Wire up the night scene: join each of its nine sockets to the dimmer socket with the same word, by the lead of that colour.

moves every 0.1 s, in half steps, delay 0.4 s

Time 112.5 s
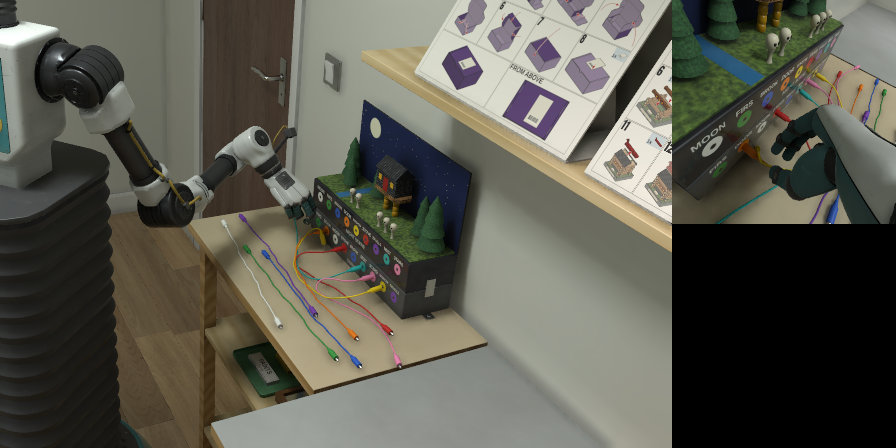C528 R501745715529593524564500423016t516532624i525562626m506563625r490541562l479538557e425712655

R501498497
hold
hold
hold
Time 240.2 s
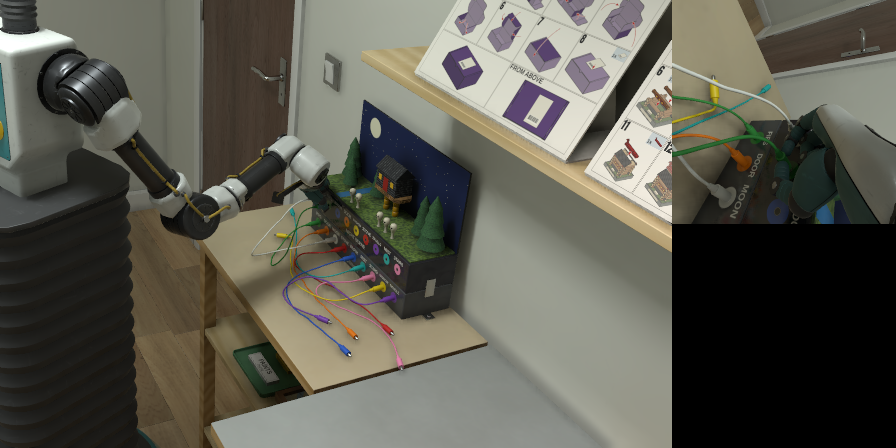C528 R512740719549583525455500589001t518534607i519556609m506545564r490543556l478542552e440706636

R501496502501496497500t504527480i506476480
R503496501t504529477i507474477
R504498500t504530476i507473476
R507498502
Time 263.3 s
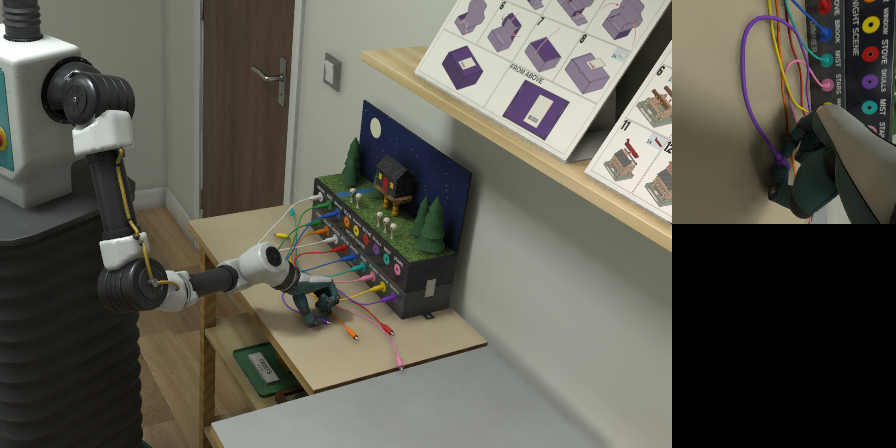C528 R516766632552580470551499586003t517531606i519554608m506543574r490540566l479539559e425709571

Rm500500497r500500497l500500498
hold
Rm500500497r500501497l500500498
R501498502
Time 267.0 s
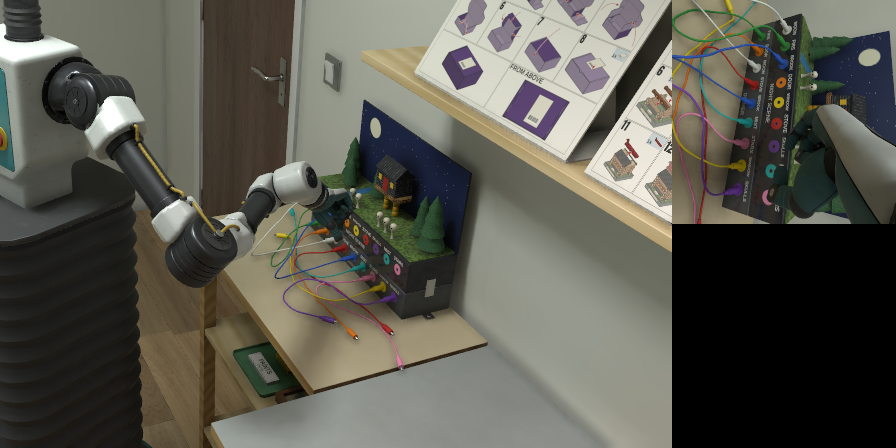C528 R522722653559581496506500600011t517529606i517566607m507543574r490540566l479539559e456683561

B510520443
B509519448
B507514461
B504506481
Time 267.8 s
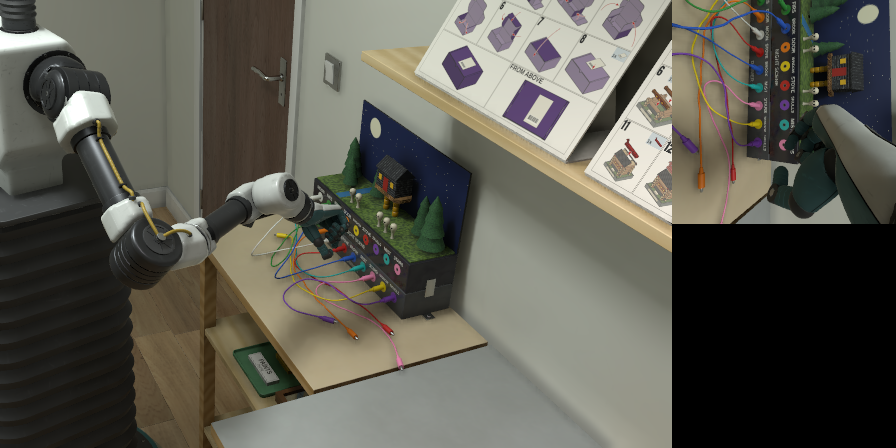C528 R518721631557581483528500596011t517529606i517566607m507543574r490540566l479539559e434683555

hold
hold
hold
hold
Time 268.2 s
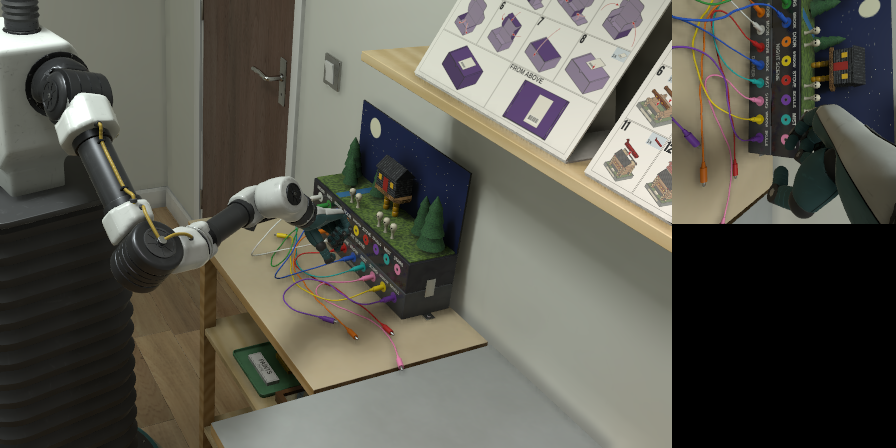C528 R519722629556581484528500596011t517529606i517566607m507543574r490540566l479539559e434683554

hold
hold
R497516503
R495538504
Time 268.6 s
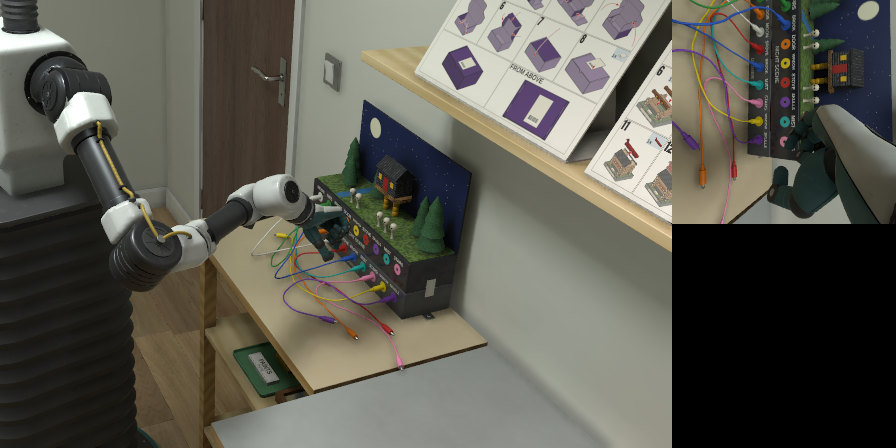C528 R519722630557581483528500596011t517529606i517566607m507543574r490540566l479539559e434683555

R491568505500506500500
R492588507500510500500
R489602511500512500500
R491602514500512500500
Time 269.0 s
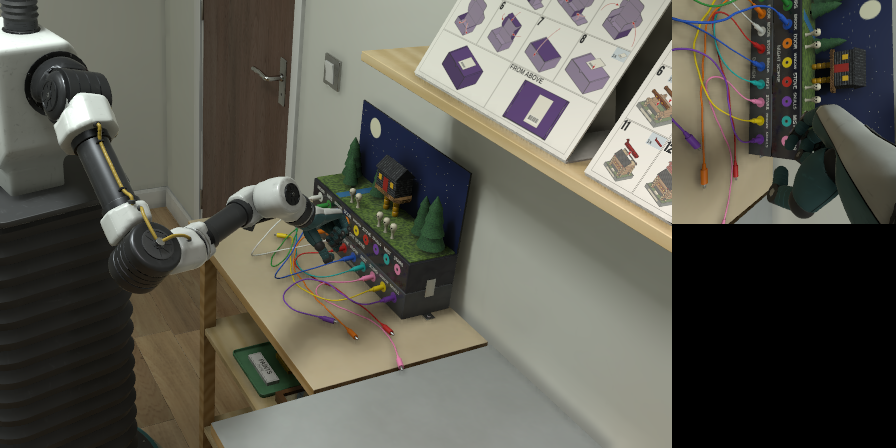C528 R518724630556581483528500596011t517529606i517566607m507543574r490540566l479539559e433684555

R491590514500510500500
R494574511499508498500
R495552508499504498500
R496532506
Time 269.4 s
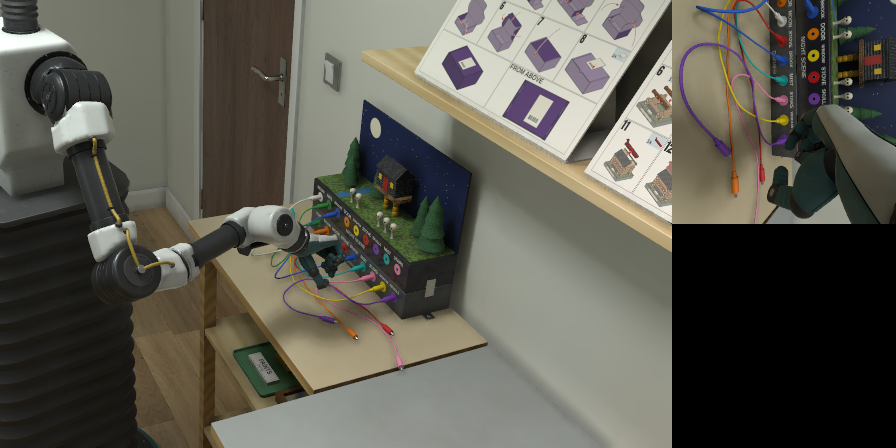C528 R517742631555581480534500594011t517529606i517566607m507543574r490540566l479539559e423701567

R497514503
hold
hold
hold
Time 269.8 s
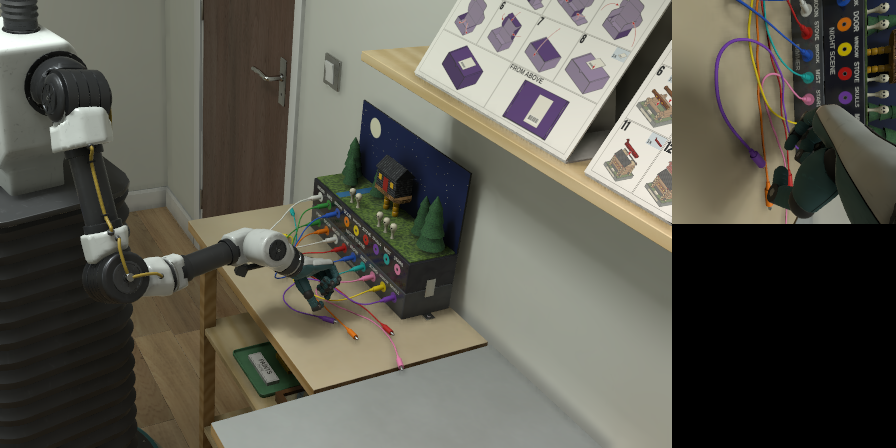C528 R516756633554581477538500592011t517529606i517566607m507543574r490540566l479539559e415711579

R506510500
R514526497
R514536497
R508534499500498500500
R503528501
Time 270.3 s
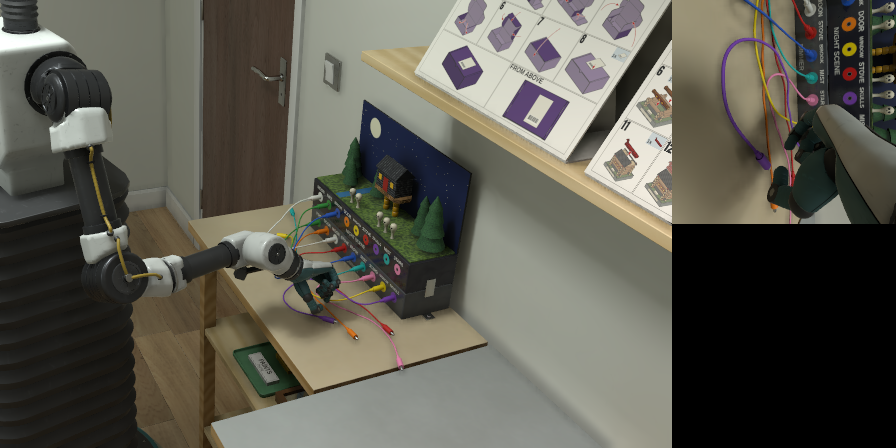C528 R516757633555581478538500592011t517529606i517566607m507543574r490540566l479539559e414711580

R500518500
hold
R498500501
hold
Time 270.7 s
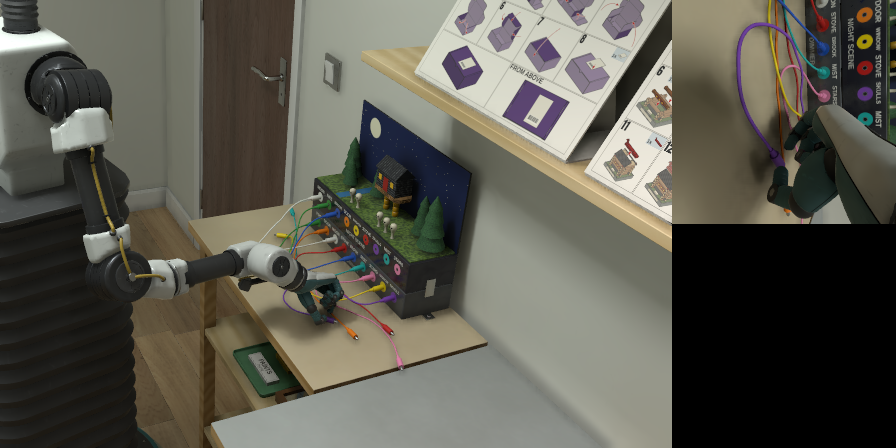C528 R518764632554581478538500593011t517529606i517566607m507543574r490540566l479539559e415712583

Rt500505500i500496500
hold
Ri500496500
Ri500496500
Ri500496500
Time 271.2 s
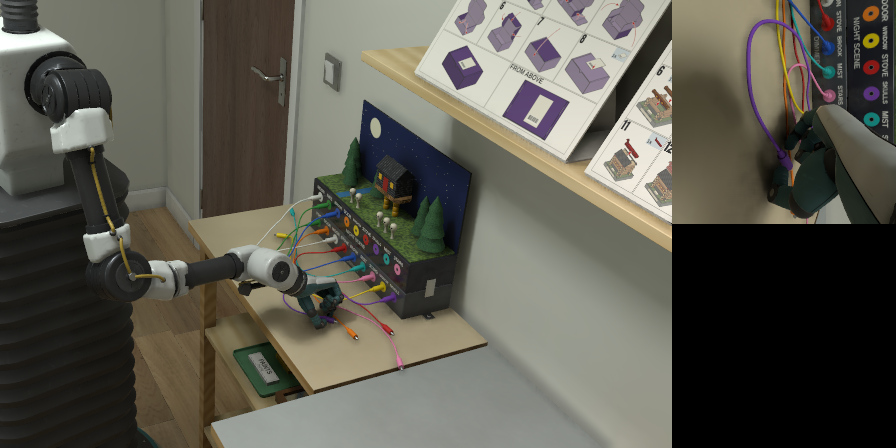C528 R518766632555581478537500593011t517529606i517566607m507543574r490540566l479539559e415712584

Rt500497500i500496500
Rt500496500i500496500
Ri500496500
Ri500496500
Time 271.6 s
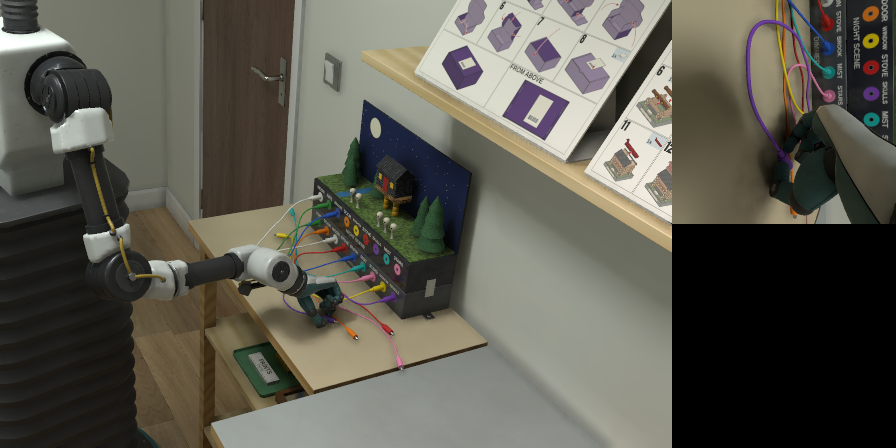C528 R518766632555581478537500593003t517534606i518561607m507543574r490540566l479539559e415712584

Ri500496500
Ri500496500
Ri500496500
Rt501502500i500499500
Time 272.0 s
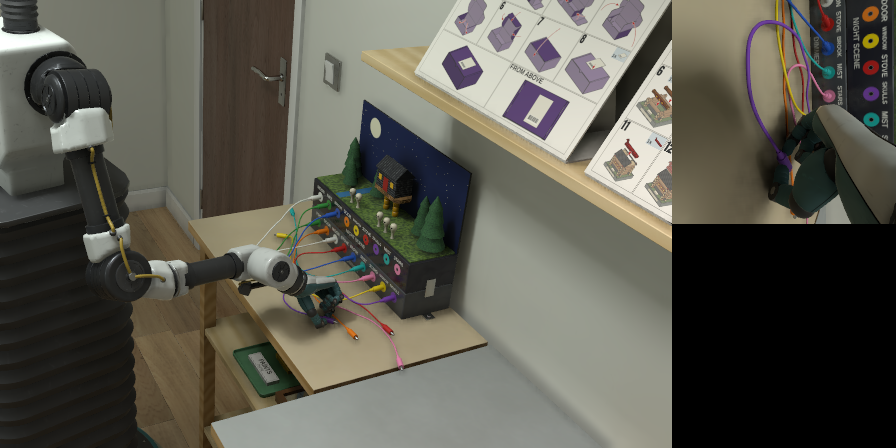C528 R518766632555581478537500593005t517530606i519557607m507543574r490540566l479539559e415712584

Rt501504499i501498499m500500498r500500498l500500499
Rt501507497i501496497m500500497r500500497l501500497
Rm500500497r500500497
Rt500504497m500500497r500500497l501501497
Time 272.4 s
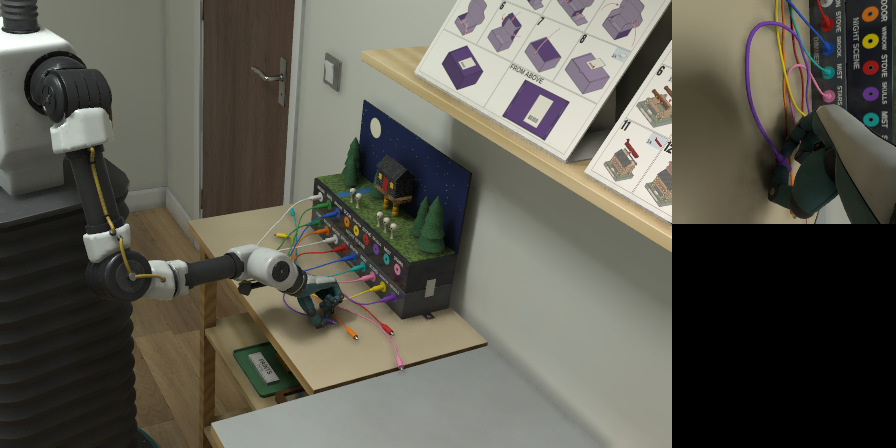C528 R518766632555581478537500593004t517530606i519554608m507543574r490540566l479539559e415712584

Rm500500497r500500497
Rm500500497r500500497l500500498
Rm500500497r500500497l500500498
hold
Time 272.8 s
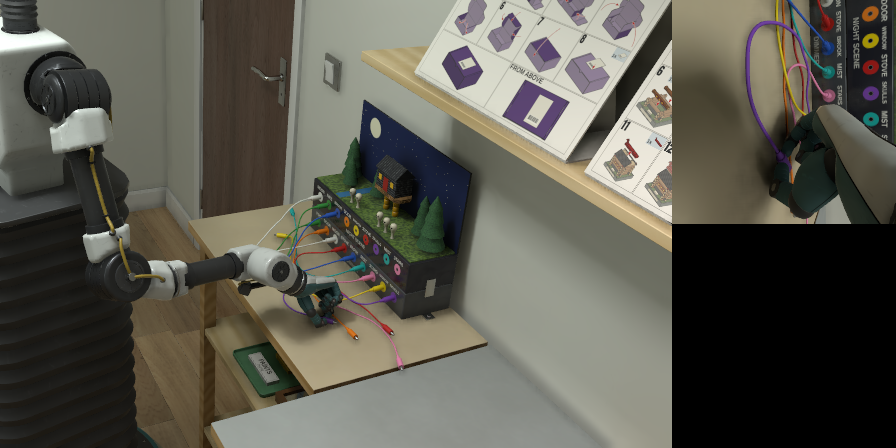C528 R518766632555581478537500593001t518533606i519556608m507543571r490540563l479539557e415712584

R501496504m500500497r500501497l500501498
R503480507
R505454513500496500500
R508418521500480500500t500501499i501496498m500501498r499501499l500501499
R510392526500460500500t499499499i500497499m500501499r499502500
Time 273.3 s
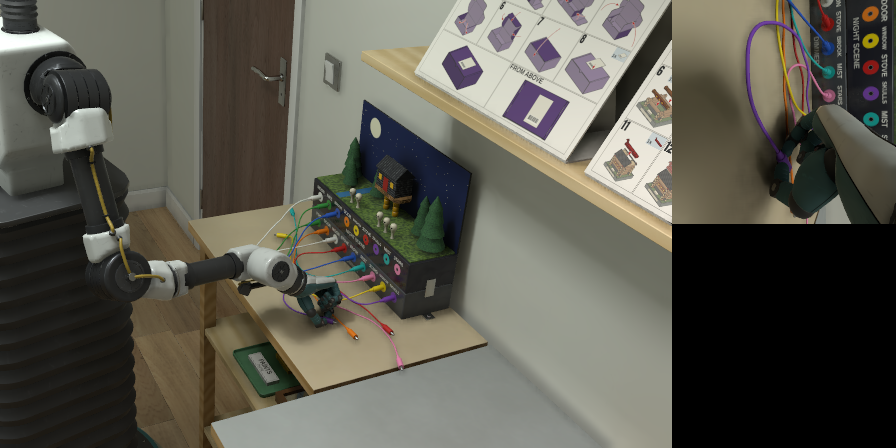C528 R518766632555581478537500593001t518533606i519556608m507543567r491540559l479540554e415712584

R512382530500446500500i500496498m500501501l500500501
R512390536500438500500t500501499
R518402553501434502500i501496498m500500501
R527422571501436502500t501503498m500500499r500500499l500501499
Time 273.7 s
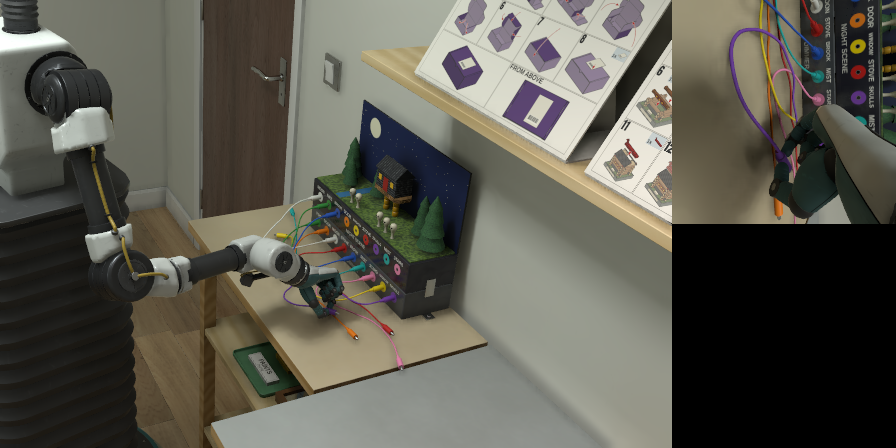C528 R519758634555581481533500594002t518533606i519556608m507544564r490541557l479541552e418711581

R539454590501438502500t500504498i501495497
R545488599501442502500t500504497m500501498
R545516588500458500500i501494496r500501499
R540530564500476500500
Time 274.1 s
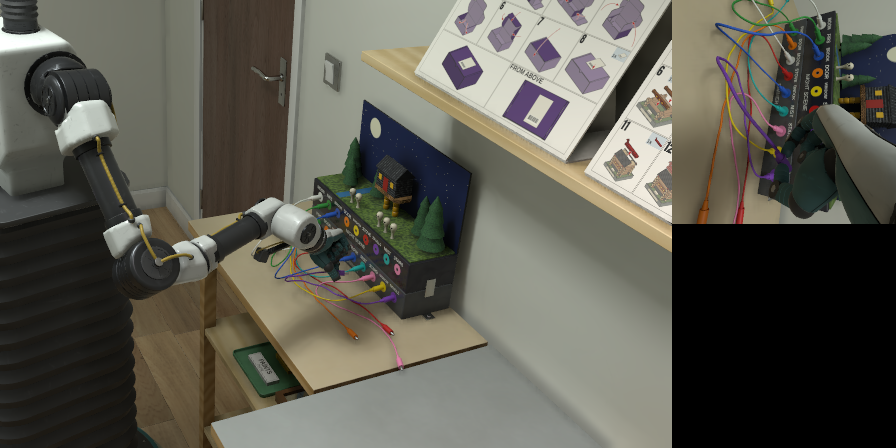C528 R522738642559581503495501600003t518532607i519555608m507545565r490543558l478541553e433698571

R529534536500490500500
R520526518
hold
R501502502t499501498i501496498l500500499
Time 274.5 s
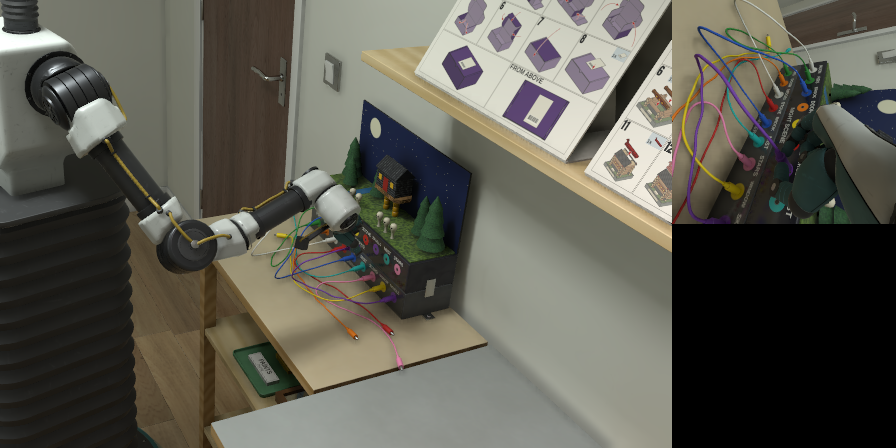C528 R531734660553581524458500591002t518533607i519556608m507545563r490543557l478542552e447698593

Rt499499499i501497499m500499501r500499500l501500500
Ri501497498m500499502r500499502l501499501
Rm500499503l501499502
Rt500502499i500496498
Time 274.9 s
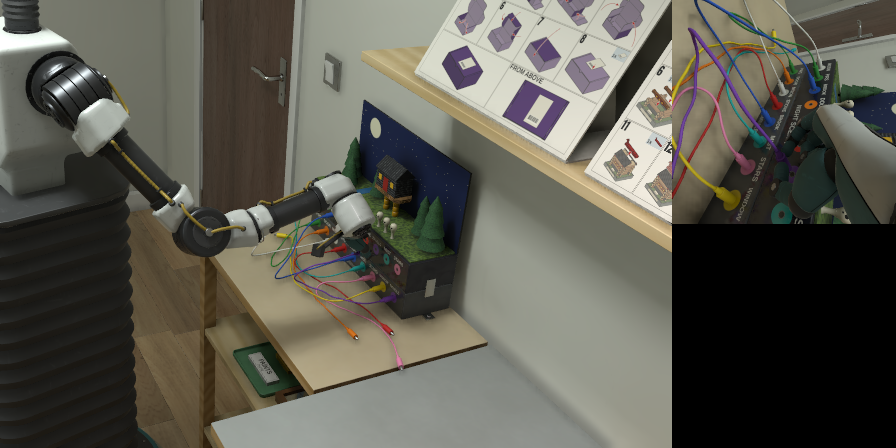C528 R536740665551582527454500589002t518533607i519556608m507545563r490543556l478542551e450697604

hold
R495496498
hold
hold
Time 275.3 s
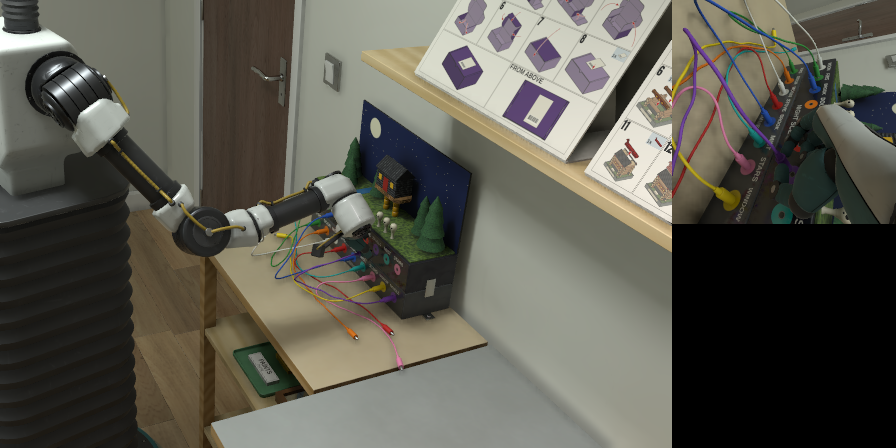C528 R536740665552581527454500589003t517532606i519555607m507544565r490542558l479541552e450697604

R497494499m500500501r500499501l500500501
hold
hold
R500496506497498503500t500503498i501495497r500500501
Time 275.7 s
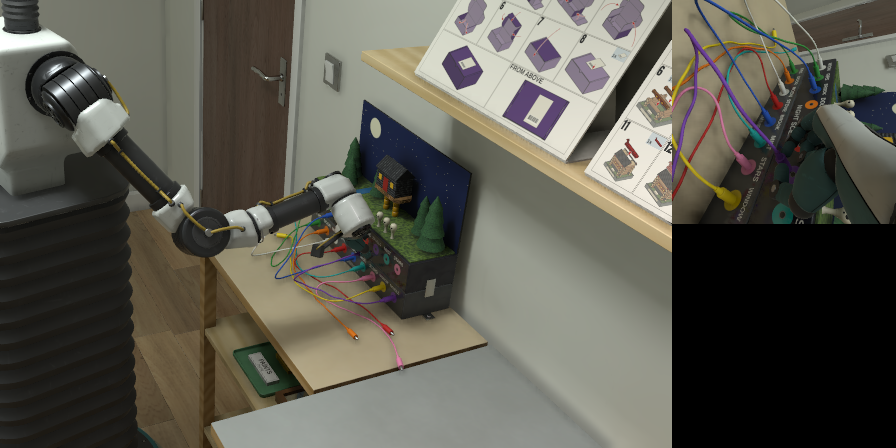C528 R535740665552581527454500589002t517532607i519555608m507544566r490542558l479541553e450698604

R504494509495494508500t500508496i502491495
R506494510t501513493i503486492m500500499r500501499
R507494506t501513492i503485490m500500498r500501498l500500498
R507496506t501514492i503484490m500500497r500501497
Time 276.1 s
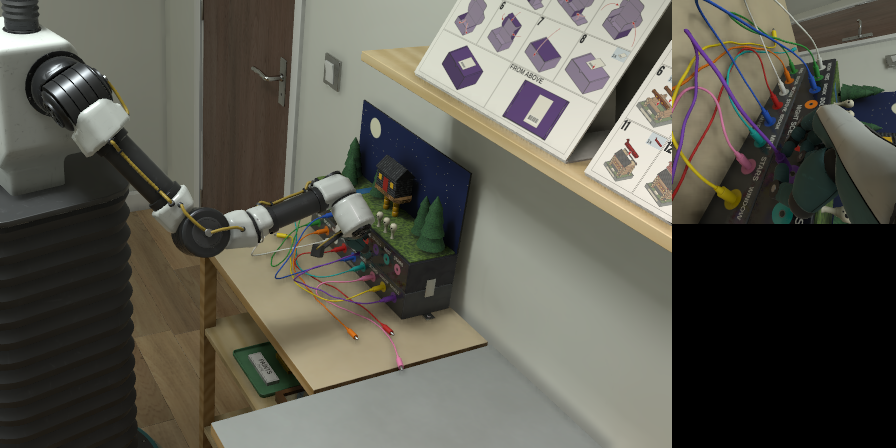C528 R535740665552581527454500589002t517532607i519555608m507544567r490541559l478541554e450697603

R509494507m500501498l500501498
Rm500501498
hold
R499496503t501515491r500501499
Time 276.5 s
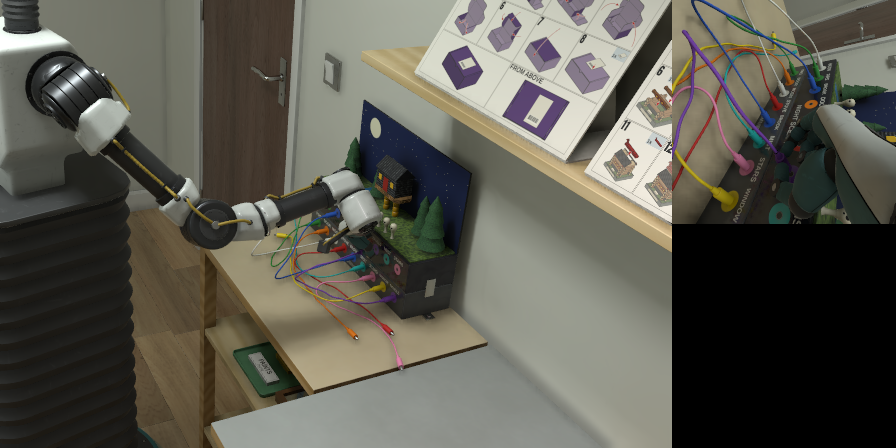C528 R537740666548584526452500588002t517533607i519555608m507544566r490542559l478541553e453695608

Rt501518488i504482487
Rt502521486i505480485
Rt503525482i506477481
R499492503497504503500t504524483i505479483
